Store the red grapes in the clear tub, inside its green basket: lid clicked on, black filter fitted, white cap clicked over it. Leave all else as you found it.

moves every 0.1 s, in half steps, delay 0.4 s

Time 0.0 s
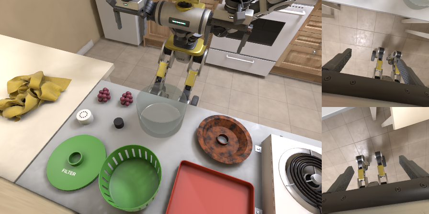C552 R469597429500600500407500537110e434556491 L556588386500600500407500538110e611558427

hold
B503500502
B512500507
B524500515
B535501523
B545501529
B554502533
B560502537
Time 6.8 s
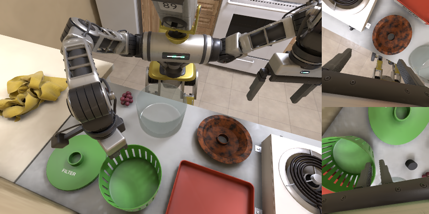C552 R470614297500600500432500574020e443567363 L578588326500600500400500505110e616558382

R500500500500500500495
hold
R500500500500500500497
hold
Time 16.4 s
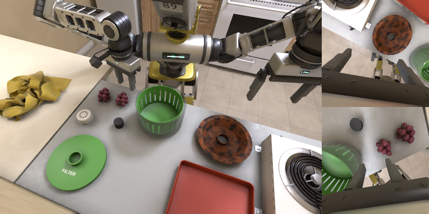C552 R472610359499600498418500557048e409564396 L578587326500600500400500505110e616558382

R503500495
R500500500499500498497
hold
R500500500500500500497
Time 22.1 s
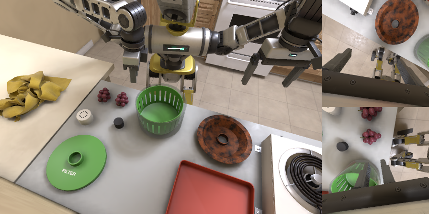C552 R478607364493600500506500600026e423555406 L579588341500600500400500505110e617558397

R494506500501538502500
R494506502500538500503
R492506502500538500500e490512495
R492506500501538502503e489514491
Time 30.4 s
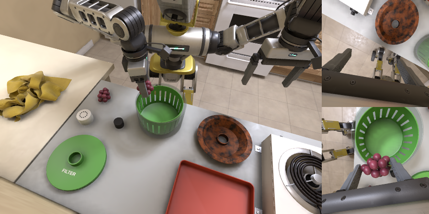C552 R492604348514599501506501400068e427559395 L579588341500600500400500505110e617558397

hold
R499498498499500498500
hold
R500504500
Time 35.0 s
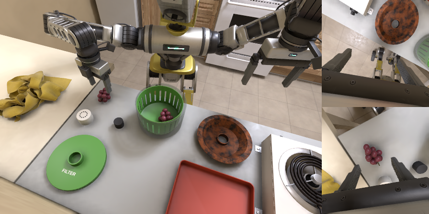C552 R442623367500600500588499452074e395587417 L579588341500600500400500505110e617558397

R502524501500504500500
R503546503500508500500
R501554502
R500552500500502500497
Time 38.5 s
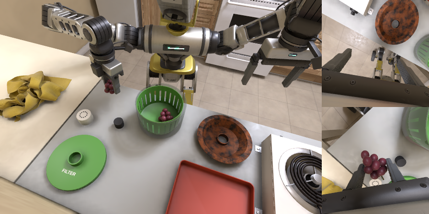C552 R459613357498600498574500432050e405575406 L579588341500600500400500505110e617558397

R583492451497530503500
R580498453497530503500
R565500461497524503500
R548502473497518503500
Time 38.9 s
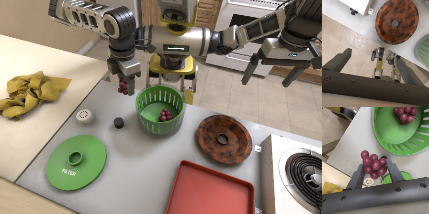C552 R476604347494600497558501419050e422563396 L579588341500600500400500505110e617558397

R525500486498510501500
hold
hold
hold
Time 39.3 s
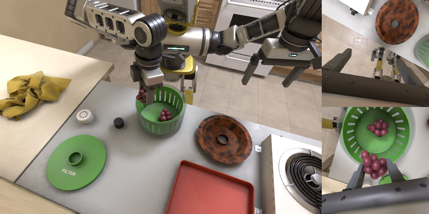C552 R492604338491600496541500409050e440559387 L579588341500600500400500505110e617558397

R502522508
R505544515
R504564513
R502572506
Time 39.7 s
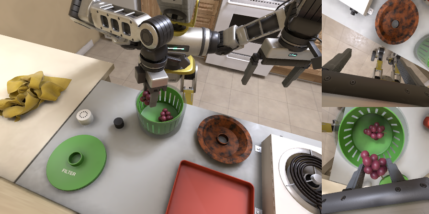C552 R493604337491600496538500407050e444559385 L579588341500600500400500505110e617558397

R500576500
R500574500e494516487
R500560500
R500546500
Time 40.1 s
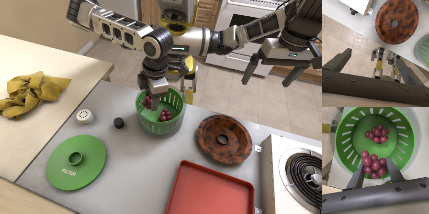C552 R494614340491599496538500407050e442561384 L579588341500600500400500505110e617558397

R500534500
R500524500
R500512500
R500504500500500500515
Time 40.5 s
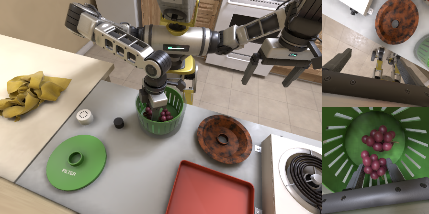C552 R494629339491600496538500407050e440564382 L579588341500600500400500505110e617558397

hold
hold
hold
hold
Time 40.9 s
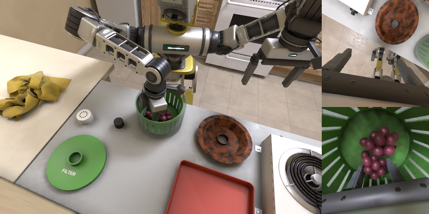C552 R494633339491600496538500407051e440566380 L579588341500600500400500505110e617558397

hold
R500472500
R500442500
R500418500
R498408501
R494404500
R486406496
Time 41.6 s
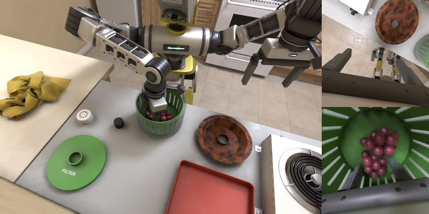C552 R494631339491600496538500407065e440566381 L579588341500600500400500505110e617558397

R462422491503500495500
R435442485504500493500
R417462482503500491500
R414478480503500491500
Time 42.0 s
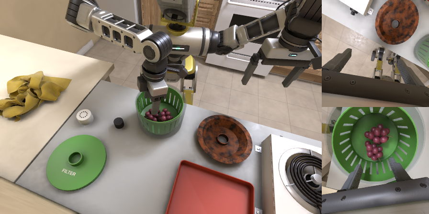C552 R494612339491600496538500407065e441560385 L579588341500600500400500505110e617558397

R426490483504500493500
R446496487
R471500494
R491500499500500500500
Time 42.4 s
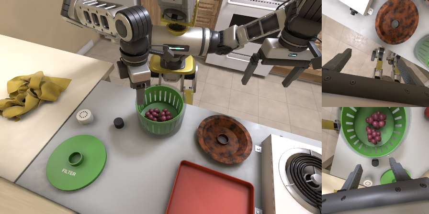C552 R481598337496600498538500408065e435560388 L579588341500600500400500505110e617558397

hold
hold
hold
B501500500
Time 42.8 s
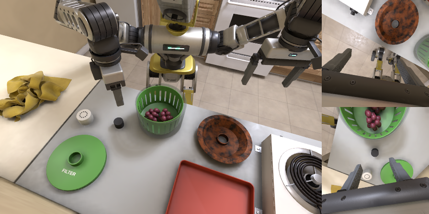C552 R469597334500600500538500408065e429563390 L579588341500600500400500505110e617558397

B510500500
B525500500
B539500500
B546500500
R499502498 B543500500
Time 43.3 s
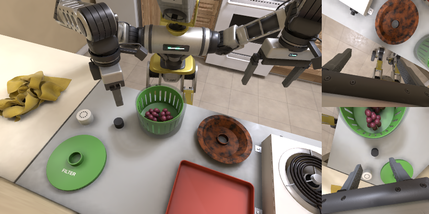C552 R469597334500600500538500408065e429563390 L579587341500600500400500505110e617558397

B530500501
B513500501
hold
hold
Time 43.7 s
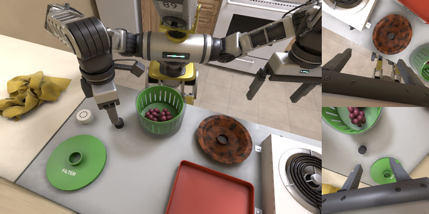C552 R468597317500600500538500408065e428563375 L578588324500600500400500505110e616558383

hold
hold
hold
R478512490
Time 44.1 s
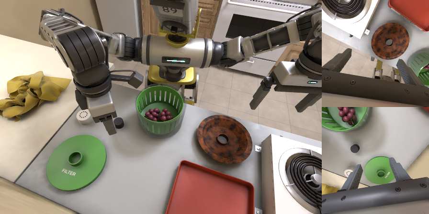C552 R468597311500600500538500408065e428563367 L578587318500600500400500505110e616558374

R454528479
R434542470
R427548466500500500497
R424556465
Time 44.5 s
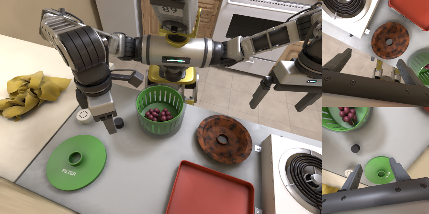C552 R468597311500600500539500408065e428563367 L578588319500600500400500505110e616558375

R425560466
R430564469
R434564470
R447554477
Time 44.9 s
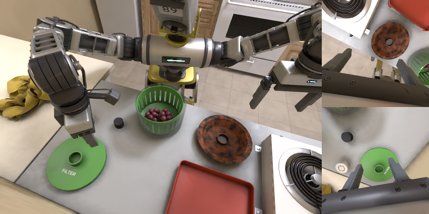C552 R454606304500600500538500408062e422568366 L578588319500600500400500505110e616558375

R461542483
R480522489
hold
hold
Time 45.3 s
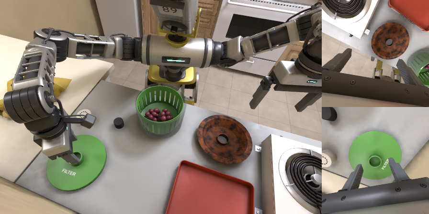C552 R439620298500600500538500408062e417576365 L578588318500600500400500505110e616558375

hold
hold
hold
R502520508
R504538513500500500497
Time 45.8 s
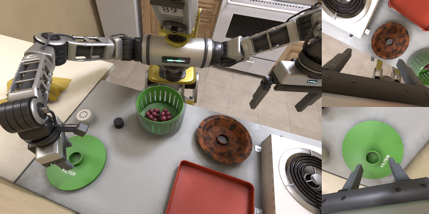C552 R435624296500600500538500408062e415579365 L578588318500600500400500504110e616558375

R502544512
R502540506500500500493
R501532502e496506501
R500524500e498502501
R500512500
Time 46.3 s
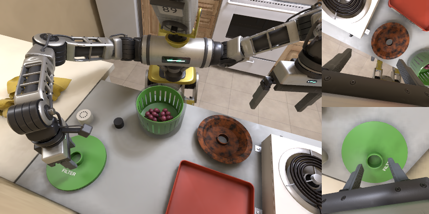C552 R436629298500600500538500408059e413580366 L578588318500600500400500505110e616558375

hold
hold
R500500500502500499460
R500500500500500500460
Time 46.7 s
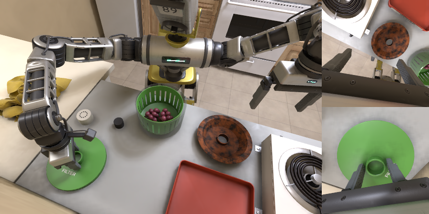C552 R436635298500600500538500408053e412582366 L578587318500600500400500505110e616558375

R500500500500500500460
R500500500500500500490
R500500500500500500490
R500500500500500500490
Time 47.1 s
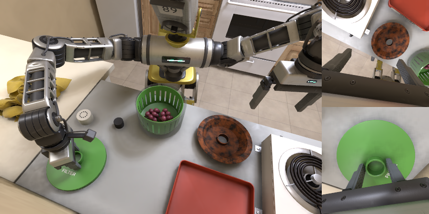C552 R436636298500600500538500408044e412582366 L578588318500600500400500505110e616558375

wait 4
R502472501
R507440504
R526420515
R546418528
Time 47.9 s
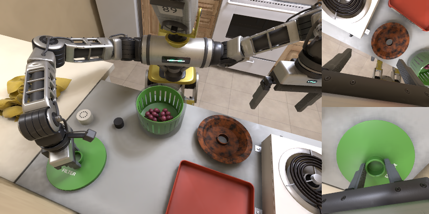C552 R436636298500600500538500408044e412582366 L578588318500600500400500504110e616558375

R562424540
R570430545500500500500
R573434547
R575438546e524460511
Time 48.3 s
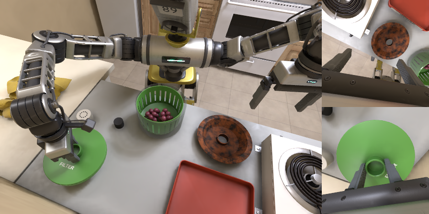C552 R439623300500600500538500408044e413579367 L578588318500600500400500504110e616558375

R580452551e526462511
R585468553e523468508
R588482557e525472505
R591494558
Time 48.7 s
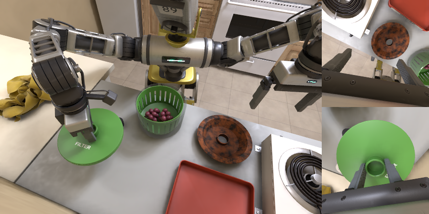C552 R455608310500600500538500408044e417571369 L578588318500600500400500504110e616558375

R593500557
R592500555
R590500556
R588502555499500498500
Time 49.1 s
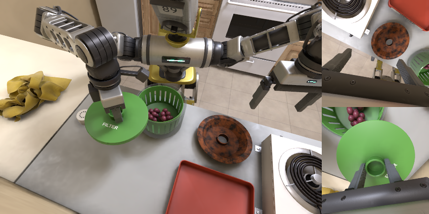C552 R473602322500600500538500408044e422563371 L578588318500600500400500505110e616558375

R573508547
R552512534
R529510518
hold
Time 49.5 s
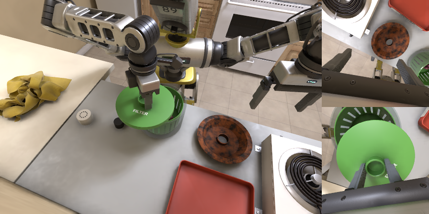C552 R493602334499600500538500408044e430558370 L578588318500600500400500505110e616558375

hold
hold
hold
R500506500
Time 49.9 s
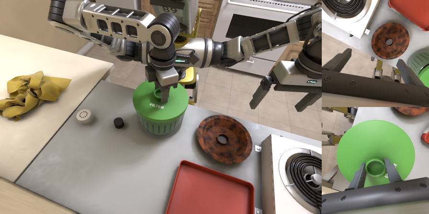C552 R503604341500600500538500408044e437555370 L578588318500600500400500505110e616558375

R500514500
R500516500
R500516500
R500514500
R500514500
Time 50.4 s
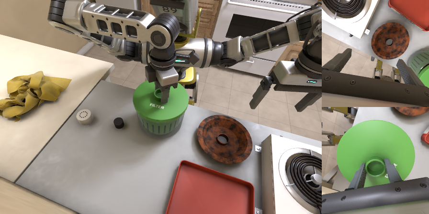C552 R503604341500600500538500408044e437555370 L578588318500600500400500505110e616558375

hold
hold
hold
R500510500
